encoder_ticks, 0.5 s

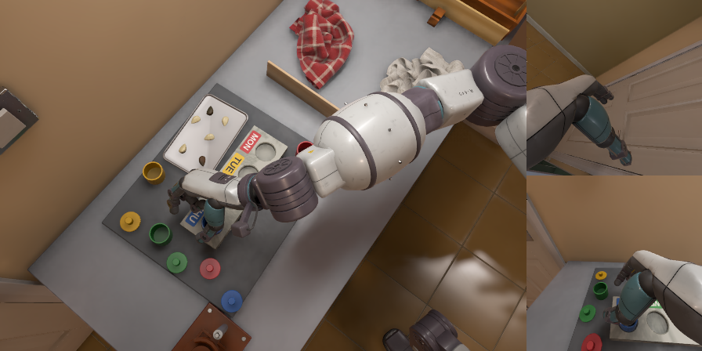R joints 123 18 -87 101 52 -57 99, 748 266 85, -7 56 -83, 99 11 -1, 38, tips 22 18 153, 21 98 154, 9 55 93. L joints 97 115 -30 134 -124 93 0, 493 657 439, 91 36 -18, 40 -81 43, 119, tips 21 13 152, 30 -130 154, 6 -130 154. Torso joints 276. Base. Camera 551 271 870, 22 -22 -95, -62 -78 4
3450,2249,1057,3203,2645,1394,3178,38,22,18,153,21,98,154,9,55,93,3151,3354,1711,3567,635,3109,2053,119,21,13,152,30,-130,154,6,-130,154,276,0,0,2048

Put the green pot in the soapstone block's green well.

3445,2189,1053,3047,2820,1527,2894,38,22,18,153,21,98,155,9,55,93,3152,3355,1709,3569,634,3108,2054,119,21,13,152,30,-130,154,6,-130,154,278,0,0,2048
